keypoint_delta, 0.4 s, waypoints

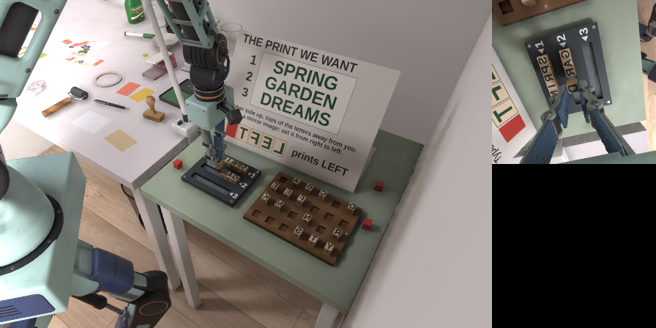R -78 599 622, 0 100 0, -55 0 -83, 17. Base. Camera 673, 0 71 70, 100 1 0

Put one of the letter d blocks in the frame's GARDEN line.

R500519500490499486509499514 B500500500
